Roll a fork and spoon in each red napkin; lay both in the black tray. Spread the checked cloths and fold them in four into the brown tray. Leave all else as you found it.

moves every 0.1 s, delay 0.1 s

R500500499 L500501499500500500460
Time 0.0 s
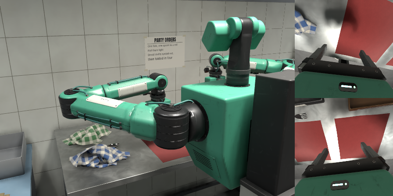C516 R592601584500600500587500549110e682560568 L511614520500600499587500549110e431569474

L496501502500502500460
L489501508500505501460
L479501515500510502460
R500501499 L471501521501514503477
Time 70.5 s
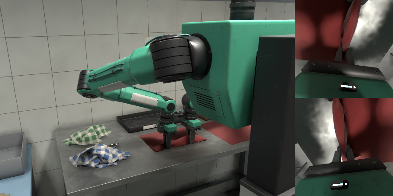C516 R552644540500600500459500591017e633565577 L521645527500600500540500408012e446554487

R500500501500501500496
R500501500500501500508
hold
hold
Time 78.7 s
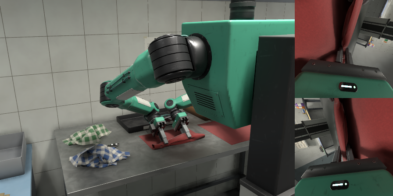C516 R551640542533557425476582552016e617573572 L520641529533557425523418448008e464567497

L501500499
hold
hold
hold
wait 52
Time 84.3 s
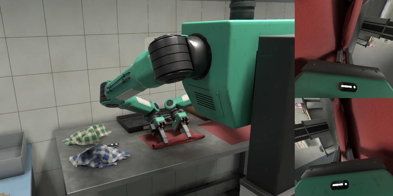C516 R551640542533557425476582552016e617573572 L520641529533557425523418448008e464567497

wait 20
L500499499500500500513
L500497500
L497494507
R500500500500500500507 L493492514502501501500
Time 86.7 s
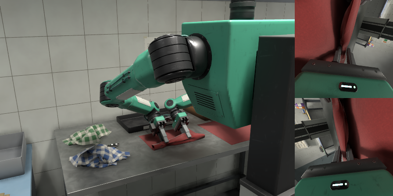C516 R551640542533557425477582552015e617573572 L520640529533557425524418448021e464566497

R501499500 L493487515508500503500
R501497499 L495485512514500506500e483476500
R500495498 L497487506516500507500
R500495499 L499489502516500507500
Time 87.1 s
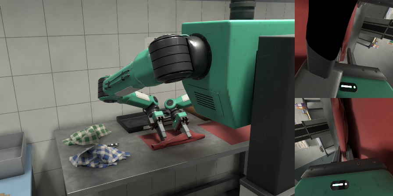C516 R551640542533557425477582552015e617573573 L518635535530566431527425439021e461560498

L500494500510500504500
hold
hold
hold
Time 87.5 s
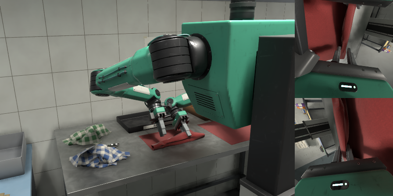C516 R551638542533557425477582552015e618572573 L518632536525578442531437429021e455555496

hold
hold
L501499497507500503526
L503497495514500507500
L503495494517500508500e483481491
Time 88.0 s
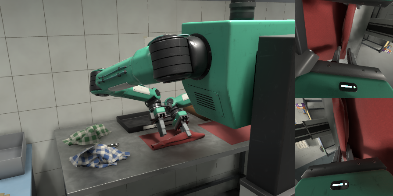C516 R551638542533557425477582552015e618572573 L518632536524580445532440427032e454554495

L503496494517500507500e485481492
L503497495516500507500
L503497494516500507500
L503498494517500507500
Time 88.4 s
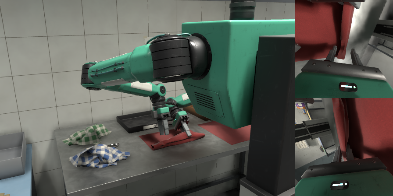C516 R551638542533557425477582552015e618572573 L519630534514593467537464414047e448547492

L503498494517500507500
L504498494517500508500
L504499494517500507500e498491500
Re499497502 L504500493516500507500
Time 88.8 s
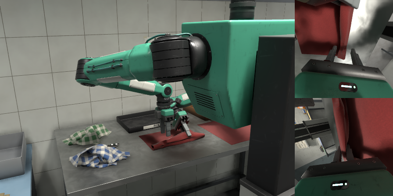C516 R551638542533557425477582552015e618572573 L520629532503600492540492409047e444542490

L503500494516500507500
L503501494517500507500
L503502493517500507500
L504502494517499508500
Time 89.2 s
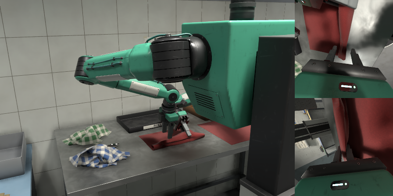C516 R551638542533557425477582552015e617572573 L521629529493598517539519410047e444541490

L503503495516499508500
L503505497516500508500
L502506498516500507500e510514506
L501505498510500504500
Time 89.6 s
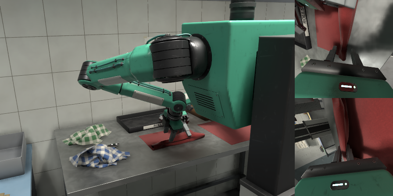C516 R551638542533557425477582552015e617572573 L522630527483591538537542417047e447547492

hold
hold
hold
L499506503503500501500
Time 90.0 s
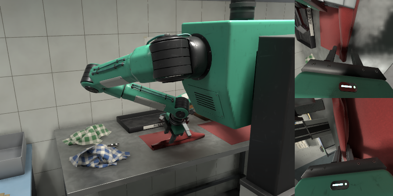C516 R551638542533557425477582552015e617572573 L523631527479585548534553422047e449549493

L498511506505500502500
L498513506505500503500
L498513506506500503500
L498513506506500502500
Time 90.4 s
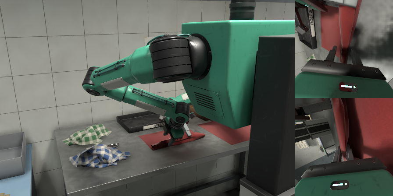C516 R551638542533557425477582552015e617572573 L522635530476581554532559426047e450552493

L498512505505500502500
L499507503
L500503501
L500501500501500500500
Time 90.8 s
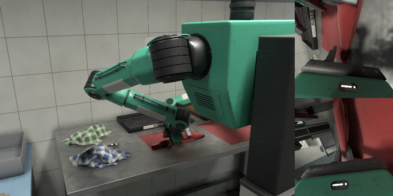C516 R551638542533557425477582552015e617572573 L521639532474577558531564430047e452556493

hold
hold
hold
L500503499500500500497
L500505499
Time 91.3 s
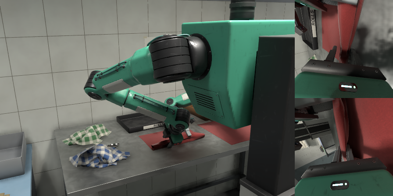C516 R551638542533557425477582552015e617572573 L521639532474576559531564430047e452557493

L500505499500500500497
L500504500500500500497
L500503500500500500497
L500503501500500500497
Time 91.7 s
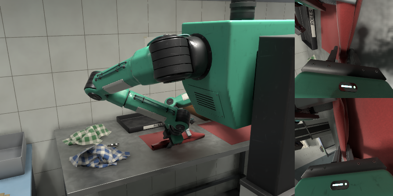C516 R551638542533557425477582552015e617572573 L521640532474577559531564430039e452557492

L500502501500500500497
L500502500501500500497
L500501500501500500497
L500501499500500500497
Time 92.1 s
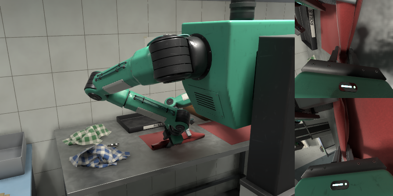C516 R551638542533557425477582552015e617572573 L521641532474577559531564430033e452557492

L500500500500500500497
L501500499500500500497
L501500499500500500497e501497502
L501501499501500500496e501498502
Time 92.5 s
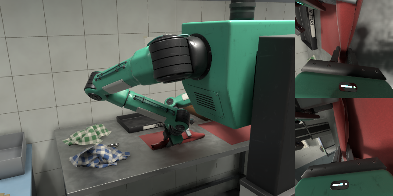C516 R551638542533557425477582552015e617572573 L521641532474577559531564430027e452557492

hold
L500501499500500500496
L500500499
R500500499501500500507 L500500499500500500496
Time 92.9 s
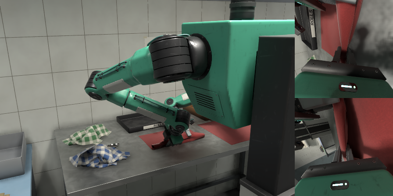C516 R551638542533557425477582552014e617572573 L521641532474576559531564430020e453557493

hold
L500501499500500500496
hold
L501501499500500500496
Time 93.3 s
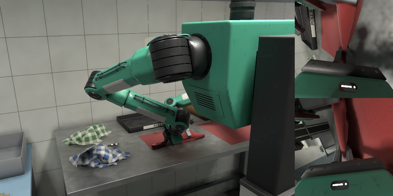C516 R551638542533558425477582553014e617571573 L521641532474576559531564430015e452557493

hold
L501501498500501501496
hold
L501501499499501500500
hold
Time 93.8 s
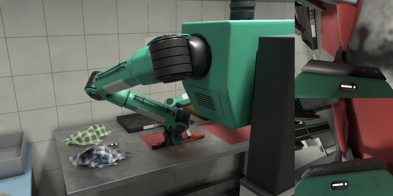C516 R551638542533558425477582553014e617571573 L521641532474576559531565431014e453557493

R500500500
R500500500500500500513
R500499500
R500497500 L500501499500501501506
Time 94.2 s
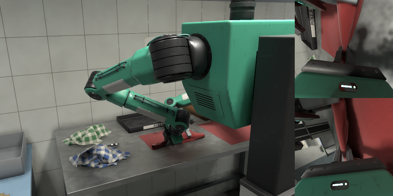C516 R551638542533557425477582553022e617571573 L521641532474577559532564430013e452557493

R497494506 L500500499500500500506
R494491514 L500500499
R492488516506500503500 L500500499500500500506
R494487513513500506500 L500501499500500500506
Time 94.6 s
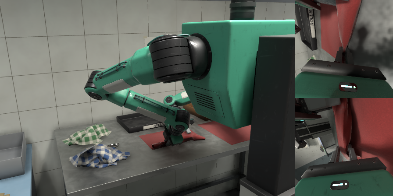C516 R550636544533557425477582553028e616570574 L521641532475577559531564430011e452557493

R497491507511500505500 L501501499500500500506
R500497502 L501500499501500500506
L500500500501500500506
hold
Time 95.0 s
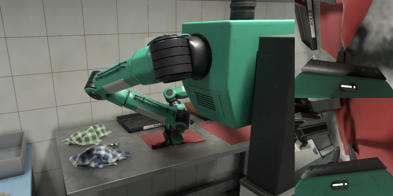C516 R548632549529569433472573563027e619565576 L521641532475577559531564430004e452557493

hold
hold
R500497500507500503513 L500501499493500497500
R500493501514500507500 L500501499486500494500
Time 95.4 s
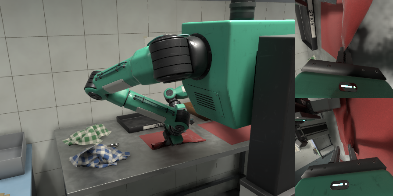C516 R548632549529568433472573563027e619565576 L521641532475576559531564430004e452557493

R500493499517501508500e516482508 L501501499484500493500
R501496497517501508500 L501501499484500493500
R502498497518500508500 L500501498483500493500
R502499496517500508500 L500500498484500493500
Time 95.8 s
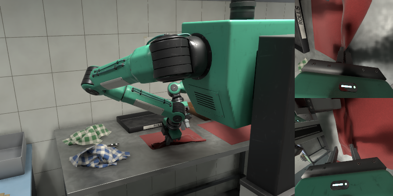C516 R547629549521585451466553578040e625559579 L521641532482590540536544418004e449551492

R502498496517500508500 L501500499484500493500e496485502
R502498495517500508500 L501500499484500493500
R502499495517500508500 L501500499484500493506
R502500496517500507500 L500500499484500493500
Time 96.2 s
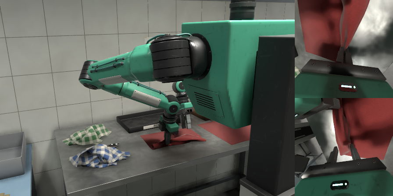C516 R548628548510596475461527588040e630555581 L521641532492598517540519410004e448545492

R502501496517500508500 L500500499484500493500
R502501495517500508500 L500500499484500493500
R502502495518500508500 L501501498483501493500
R502502495517500507500 L501500498484501493500
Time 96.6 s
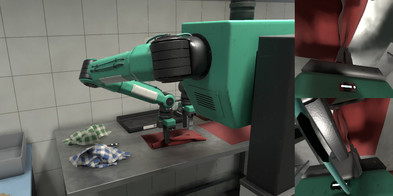C516 R549628546499600501460499592040e633554581 L521640532503600493540492409004e448545493

R502502495517500507500e495504499 L500500498484500493500
R502503496517500508500e493506498 L500500499484499493500
R501506497517500508500 L500500499484500493500
R501508498516500507500 L500499499484500493500e510510506
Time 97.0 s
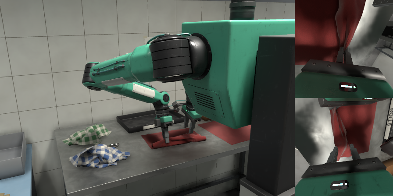C516 R549629545488596527462471588040e631557580 L521640531513594469538466414004e450548494

R500506498510500505500 L500500499484500493500
R500503499504500502500 L500500499484500493500
L501500499484500493500
L500499499484500493500
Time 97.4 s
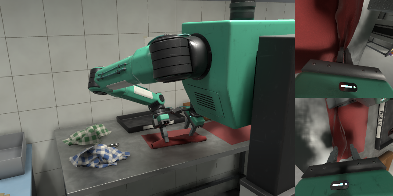C516 R549631544482589541465455582040e629561579 L521640531523582447533442425004e455554496

L500499499484501493500
L500499499485501493500
L501500499491500496500
hold
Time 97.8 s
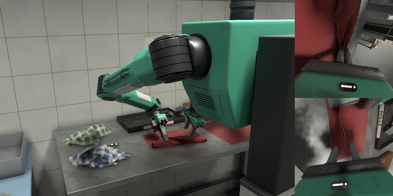C516 R549631544482589541465455582040e628561579 L521639531530566431526425440004e462561499

hold
hold
L500500499
hold
hold
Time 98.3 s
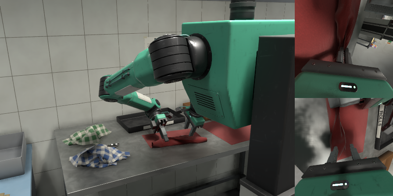C516 R549631544482589541464455582040e628561579 L521639531531562428525421444004e463562499

L500502501
L499504504e505499504
L498504505
L498504505
L499503502
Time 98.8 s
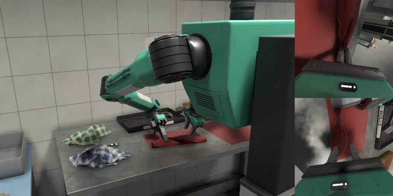C516 R549631544482589541464455582040e628561579 L521640533532562428525421444004e465562500

hold
hold
hold
L500501499500500501510
hold
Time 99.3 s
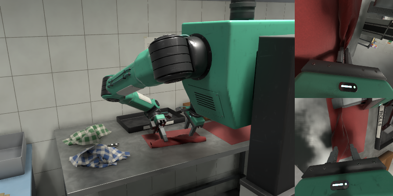C516 R549631544482589541464455582040e628561579 L520640534531562428525421444004e465562501

L500501499500500500500
hold
hold
L501500499
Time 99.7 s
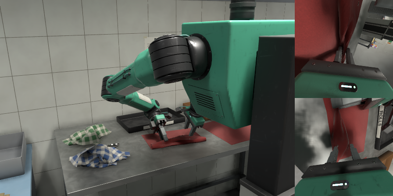C516 R549631544482589541464455582040e628561579 L520640534531562428525421444014e465562501

hold
hold
hold
hold
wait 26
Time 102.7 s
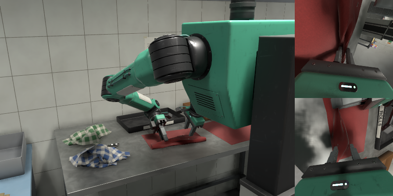C516 R549631544482589541464455582040e628561579 L520640534531562428525421444014e465562501

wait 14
L500500500
L498496504502500501500
L496492509504500502500
L494490512504500502500
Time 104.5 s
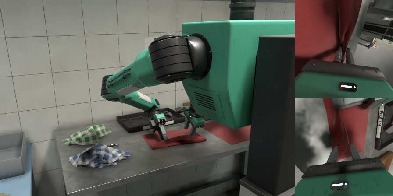C516 R549631544482589541464455582040e628561579 L520639535531563429526423442014e465561501

L495491511504500501500
L497494506
L499498501501500501500
hold
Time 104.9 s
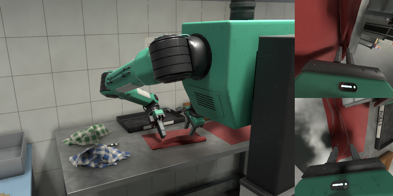C516 R549631544482589541464455582040e628561579 L518636539530567432527426439014e464558502

hold
R501501499498500499530 L500501498503500501540
R502501499496501498500 L499501496507501502540
R502501499495502498500 L498500494511501504540e484485495
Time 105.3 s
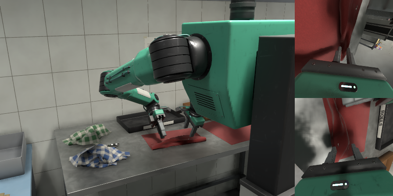C516 R550631544482590540464456582051e629561579 L518636539529568433528427437018e463557501

R503501498493502497500 L498499493513502505520
R503502498492502497500 L498499493514502505500
R503502498492502497500 L498499493515502506500
R503501498492502497500 L498498493515501506500
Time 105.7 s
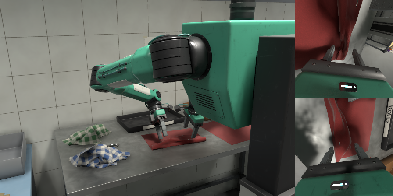C516 R551631544487594531465466587070e631560579 L517636537522581446530442425060e456551498

R503501498492502497500 L498498493515501505500
R503501498492501496500 L498499493515502505500
R502501498492501496500 L498499493515502506500e488485492
R502501498491502497500 L498498494515502506500e490483494
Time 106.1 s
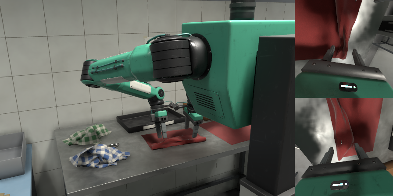C516 R552632543493598518466481592070e633558579 L516635534512594468532466412060e448545493

R503501498492502497500 L498497494514502505500
R504501498492502497500 L498497493514502505500
R503501498492502497500 L498498493514502505500
R502501498493502498500 L498498495512501505500
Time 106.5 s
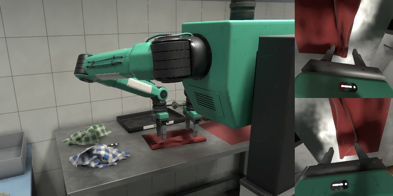C516 R553632543497600508468492594070e635558579 L515633532505599487531486406060e444539490

R501501498495501498500 L499498496508501503500
L501499498504501501500
R500500499
L500501499
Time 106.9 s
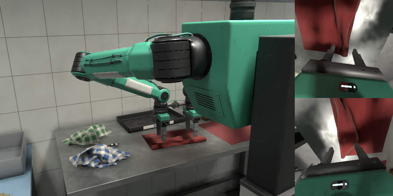C516 R553632542500600500470500595070e636558579 L514632531500600500530500405060e442537488

hold
R501501499500500500460 L500501499500500501464
R504502499500500500460 L499503497
R508504499500500500462 L498504496
R512507499 L496506493
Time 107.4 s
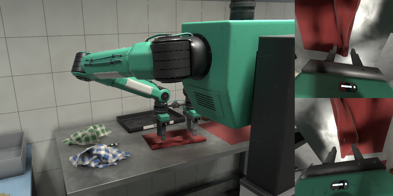C516 R554632542500600500470500595040e636558579 L514633530499600500530500405036e442537489

R515509499e513498499 L494508491e495501494
R517509499 L494509491e495501494
R516508499 L495508491e495501494
R517509499 L494509491
